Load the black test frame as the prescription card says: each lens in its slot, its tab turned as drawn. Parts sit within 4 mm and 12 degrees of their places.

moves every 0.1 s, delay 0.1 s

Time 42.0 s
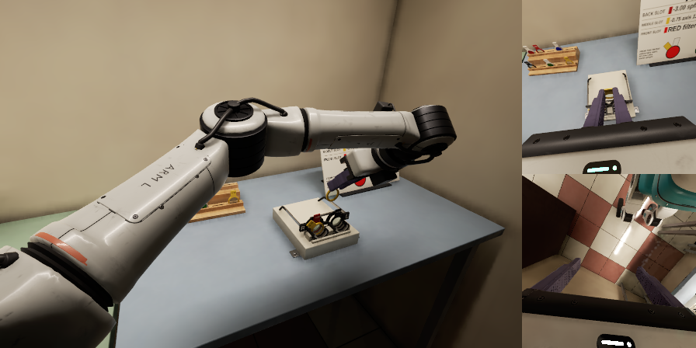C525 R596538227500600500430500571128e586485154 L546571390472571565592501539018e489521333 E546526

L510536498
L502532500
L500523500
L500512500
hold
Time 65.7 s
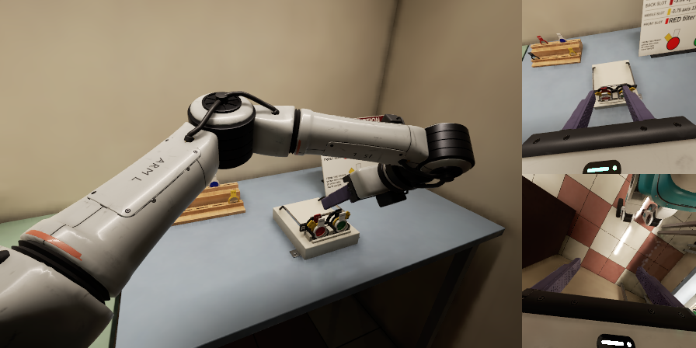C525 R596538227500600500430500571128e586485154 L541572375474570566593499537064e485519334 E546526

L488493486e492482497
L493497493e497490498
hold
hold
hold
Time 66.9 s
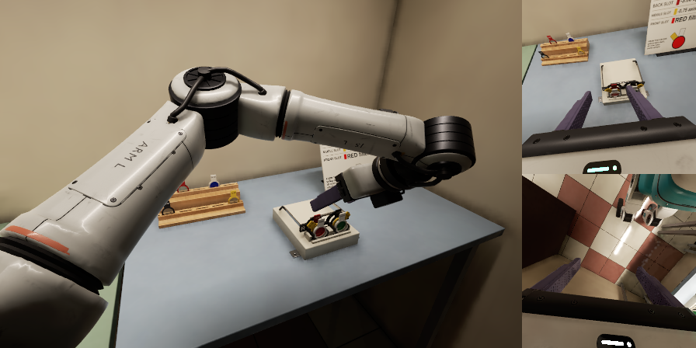C525 R596538227500600500430500571128e586485154 L537569370473571565592500538080e481511334 E546526

done
